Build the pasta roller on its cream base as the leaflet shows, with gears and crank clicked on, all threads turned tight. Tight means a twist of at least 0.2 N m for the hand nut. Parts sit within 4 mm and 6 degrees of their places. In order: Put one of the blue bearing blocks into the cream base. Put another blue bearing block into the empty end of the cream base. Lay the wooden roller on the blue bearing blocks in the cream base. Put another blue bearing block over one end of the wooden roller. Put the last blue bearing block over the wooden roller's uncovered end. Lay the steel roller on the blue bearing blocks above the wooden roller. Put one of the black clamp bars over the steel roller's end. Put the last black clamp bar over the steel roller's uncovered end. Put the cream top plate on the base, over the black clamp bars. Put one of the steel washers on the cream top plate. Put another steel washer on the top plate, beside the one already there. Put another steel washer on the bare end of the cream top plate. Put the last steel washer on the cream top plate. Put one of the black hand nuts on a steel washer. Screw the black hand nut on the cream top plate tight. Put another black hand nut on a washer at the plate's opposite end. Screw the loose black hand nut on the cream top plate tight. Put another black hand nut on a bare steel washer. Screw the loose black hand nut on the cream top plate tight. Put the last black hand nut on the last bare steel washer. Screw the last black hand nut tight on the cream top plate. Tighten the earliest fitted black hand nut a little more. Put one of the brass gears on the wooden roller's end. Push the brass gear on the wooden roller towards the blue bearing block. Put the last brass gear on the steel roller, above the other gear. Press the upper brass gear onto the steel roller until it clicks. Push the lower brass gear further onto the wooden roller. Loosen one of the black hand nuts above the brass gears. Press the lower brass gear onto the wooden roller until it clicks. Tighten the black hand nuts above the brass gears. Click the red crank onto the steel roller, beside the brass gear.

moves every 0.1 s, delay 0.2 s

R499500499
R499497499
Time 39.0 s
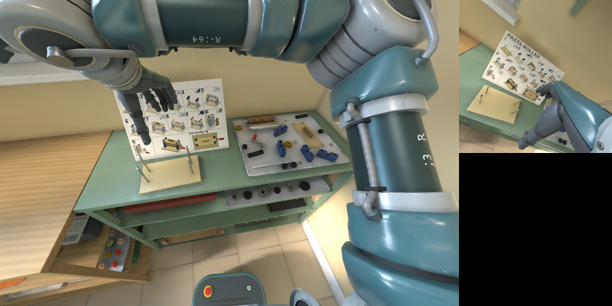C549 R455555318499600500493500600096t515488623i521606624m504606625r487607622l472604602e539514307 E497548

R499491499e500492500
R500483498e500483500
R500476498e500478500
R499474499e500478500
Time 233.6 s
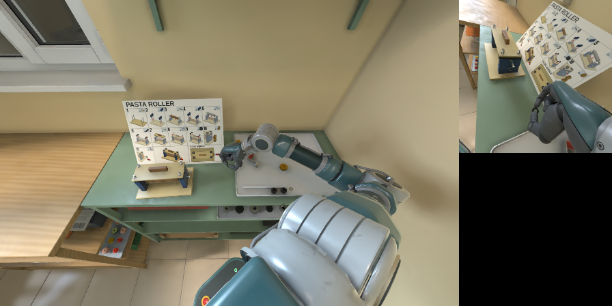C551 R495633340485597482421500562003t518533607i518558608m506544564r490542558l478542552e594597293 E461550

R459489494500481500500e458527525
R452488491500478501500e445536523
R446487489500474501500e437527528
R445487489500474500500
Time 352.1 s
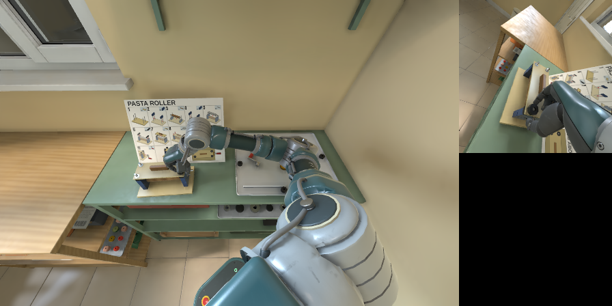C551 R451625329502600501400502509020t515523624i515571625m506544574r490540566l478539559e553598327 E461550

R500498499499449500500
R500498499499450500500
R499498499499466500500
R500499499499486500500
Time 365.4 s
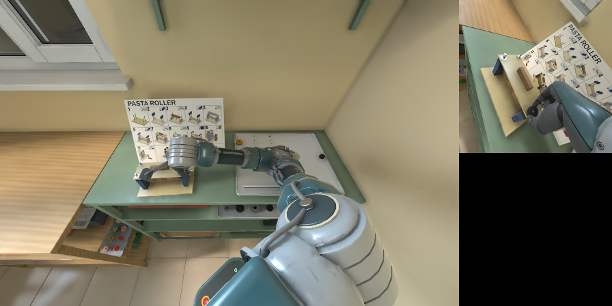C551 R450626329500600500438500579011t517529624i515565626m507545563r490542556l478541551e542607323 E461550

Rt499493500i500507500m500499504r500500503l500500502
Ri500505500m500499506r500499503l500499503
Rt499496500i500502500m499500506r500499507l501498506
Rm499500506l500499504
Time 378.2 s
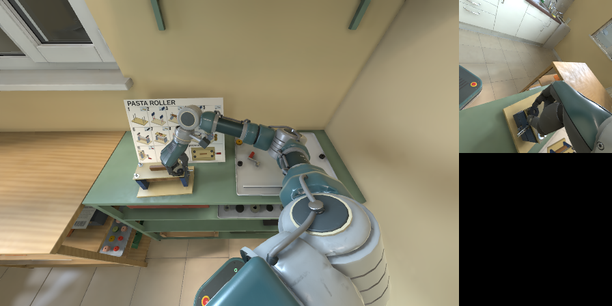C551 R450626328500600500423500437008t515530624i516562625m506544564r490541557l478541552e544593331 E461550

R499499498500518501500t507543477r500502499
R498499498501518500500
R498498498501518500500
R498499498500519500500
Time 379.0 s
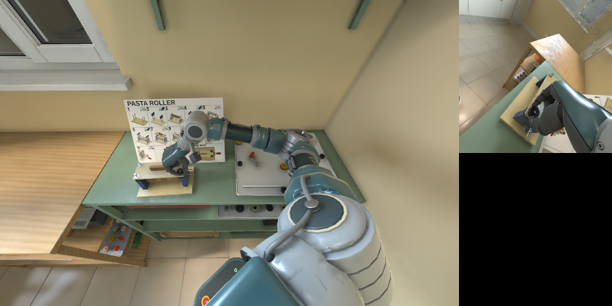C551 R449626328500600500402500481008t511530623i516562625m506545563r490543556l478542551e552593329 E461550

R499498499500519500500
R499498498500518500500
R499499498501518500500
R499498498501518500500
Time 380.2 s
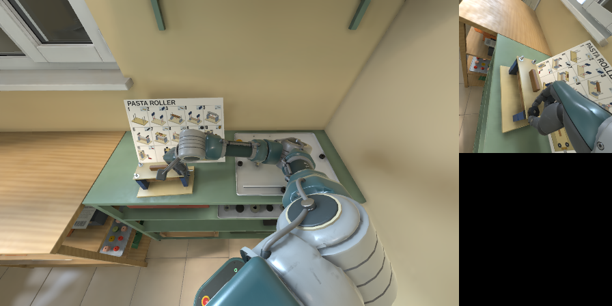C551 R449626328500600500418500557008t512530624i516562625m506545563r490543556l478542551e550600326 E461550

R499497498501518500500
R499497498500514500500t513543476i509460476
R500497498500507500500
Re500497502
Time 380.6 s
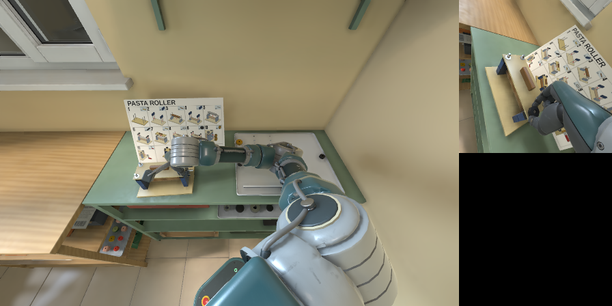C551 R449626329500600500435500576008t512530624i516562625m506545563r490543556l478542551e544604325 E461550

hold
hold
R499499498
hold
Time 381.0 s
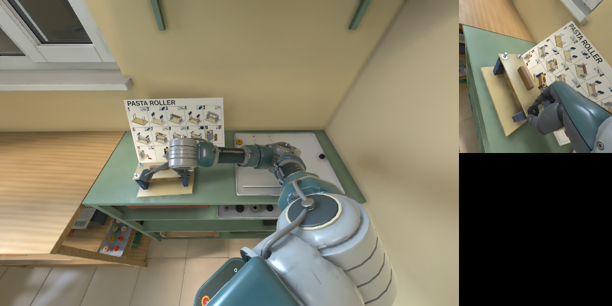C551 R450627329500600500438500578008t517531624i515563625m506545563r490543556l478542551e543604325 E461550

hold
R499499498t507542477
Rt504527489i505473488
Rt501505499i501495499
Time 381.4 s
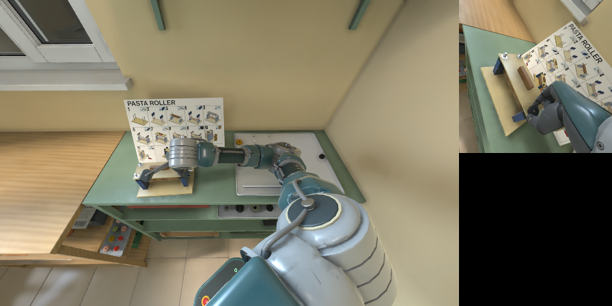C551 R450627329500600500438500578008t517531624i515563625m506545563r490543556l478542551e543604325 E461550

Rt500499500i500501500
Rt500499500i499502500
Rt501499500i500501500
Rt501498500i500502500
Rt500493500i500506500m500499503r500498502l500499502
Rt499494500i500507500m500499505r500499504l501498503
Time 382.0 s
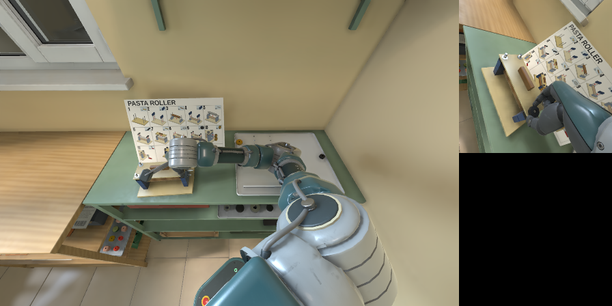C551 R450626329500600500438500578012t517528624i515566625m506545563r490543556l478542551e543604325 E461550

Rt498496500i500503500m500498507r500498507l501498506
Rm500499507l500500504
Rt499500500m500500506r500500504l500500503
R499498498i500499500r500500502l500500502
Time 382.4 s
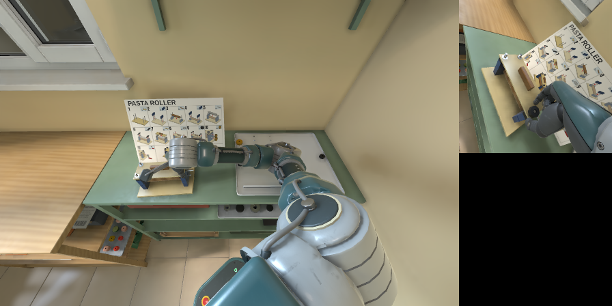C551 R450626329500600500438500578020t516522624i515572625m506543568r490542560l478540555e543604325 E461550

R498497498500493500500r500500502
R498498498500474500500
R500500499499457500500r500500502l501500501
R501500499499450500500m500500501r500499501
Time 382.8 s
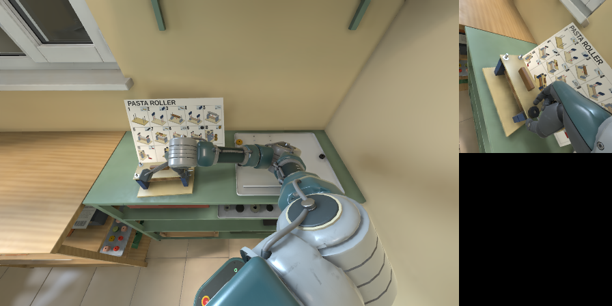C551 R449626329500600500435500576020t515522624i515571625m506543573r490541564l478540558e543603326 E461550

R501500499499449500500r500499501l501499501
R500500499499449500500
R499499499499448500500
R499498499499448501500
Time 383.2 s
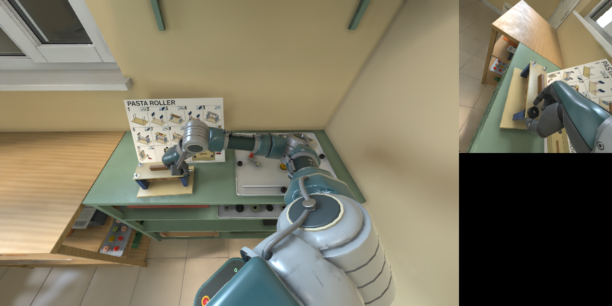C551 R449626329501600500402501518020t515522624i515571625m506543574r490540566l479539559e553595328 E461550

R500498499499449501500
R500499499499449500500
R500499499499456500500
R499499499499476500500
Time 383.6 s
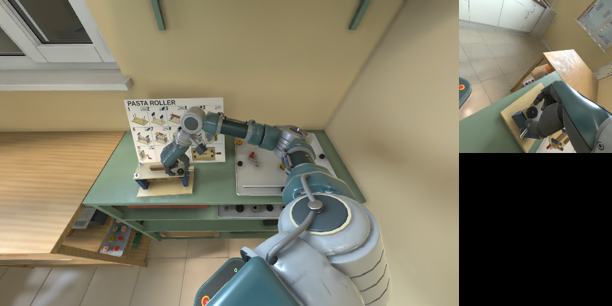C551 R449626329500600501416500446020t515522624i515571625m506543574r490540566l479539560e547592331 E461550

R500499498500493500500
hold
hold
R500500499
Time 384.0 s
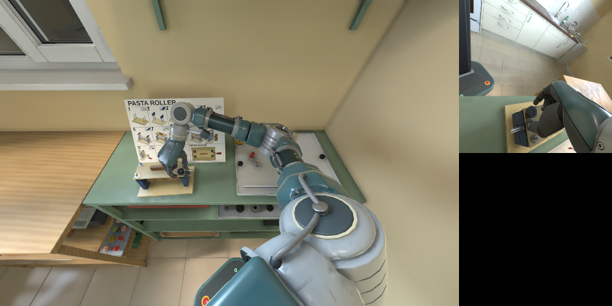C551 R449626328499600500444499417020t515522624i515571625m506543574r490540566l479539560e538592333 E461550

hold
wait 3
R501500499
hold
R500500499
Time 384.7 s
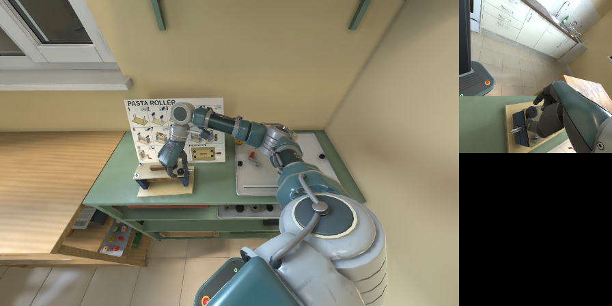C551 R449626329499600500444500417020t515522624i515571625m506543574r490540566l479539560e538592333 E461550

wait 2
R501500498
R502501498501503499500t500502500i500497500
R501501499501515499500t500504500i500495500
R500500498500526500500i500495500
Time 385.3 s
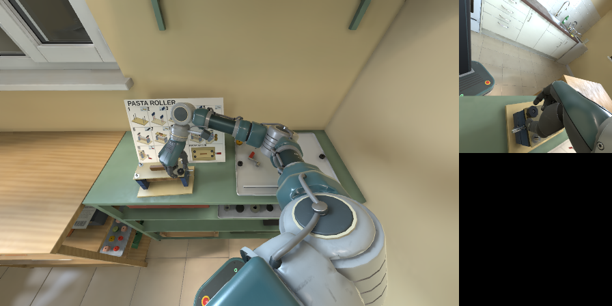C551 R450626329500600500443500418020t515522624i515571625m506543574r490540566l479539560e538592333 E461550

R500499498500520500500t500503501i500495500
Rt499503501i500495500
Rt500504500i500499500
Rt500506500
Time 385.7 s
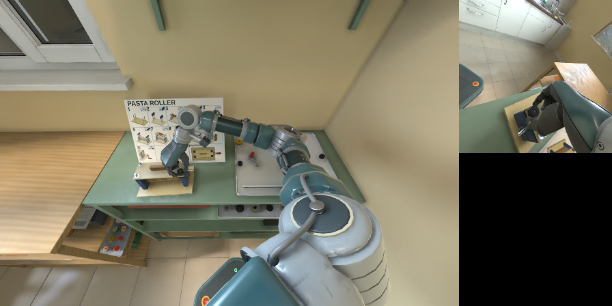C551 R450626329501600500424500435013t516526625i515566626m506543574r490540566l479539560e544592332 E461550

Rt500509497i501490497
Rt502526490i504473489m500500497r500500498l500500498
Rt504540480i508459478r500500497
Rt505543476i509457474m500500497r500500497l501500497
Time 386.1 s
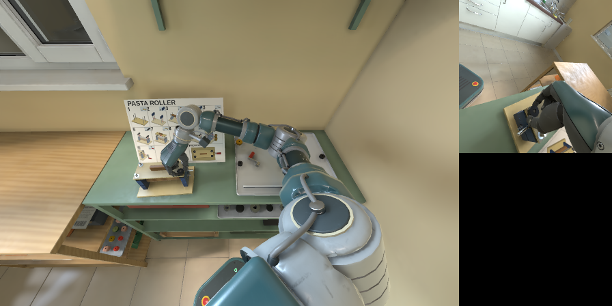C551 R450626329501600500424500435009t516529624i515564625m506543574r490540566l479539560e544592332 E461550

Rt504539480i508461478m500500497r500500497
Rt505542477i509458475m500500497r500500497l501501497
R500499498500503500500m500500497r500500497
R500499498501510500500m500500497r500500497l500500498
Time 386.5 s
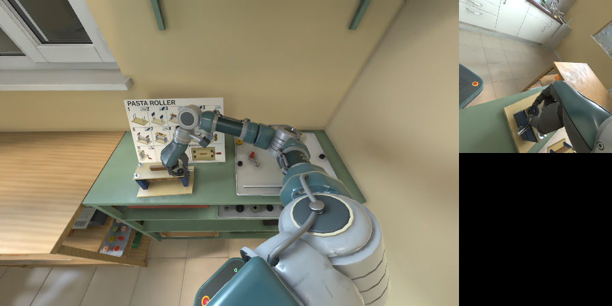C551 R450626329500600500424500435007t516531624i516563625m506543570r490540562l479539556e544592331 E461550

R500499498501516500500m500500497r500500497l500500498
R500499498500518500500
R499499498500518500500t506536482i507462480m500500497r500501498l500501498
R499499498501518500500t506529488i505469486m500500497r500501497l500501498
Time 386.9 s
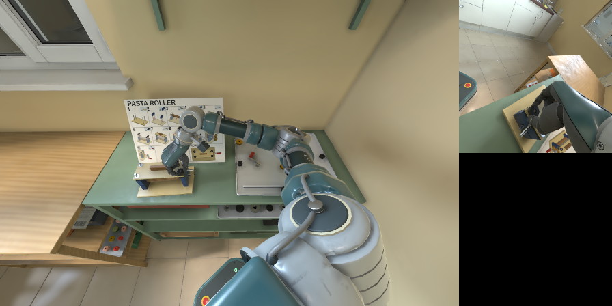C551 R450626329501600500414500449007t513531624i516563625m506544566r490540559l479540553e547592331 E461550

R499499499501518501500t507521493i503477491l500501498
R499499499501519501500t509521493i502479492m500501498r499501498
R500499499501519500500t510524492i503478492r499502499l500501499
R500499500501518500500t510529489i505474489m500501499
